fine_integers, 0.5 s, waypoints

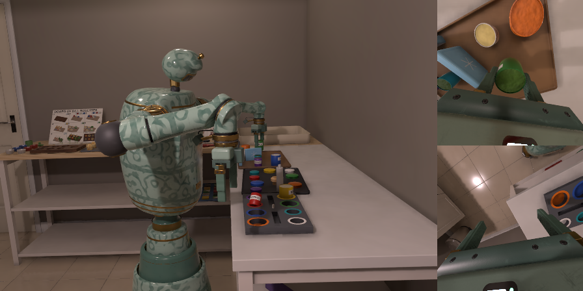R 402 -448 191, 1 -1 -100, -1 100 -1, 110. L 264 784 81, -1 0 -100, 34 94 0, 52. Base. Camera 652 -1350 490, -28 94 -19, 96 28 -4
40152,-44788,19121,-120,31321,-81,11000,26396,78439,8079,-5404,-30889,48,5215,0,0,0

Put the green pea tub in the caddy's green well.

40149,-44813,19108,-119,31321,-79,11000,27222,75810,14422,-5397,-30904,57,4216,4,-7,1
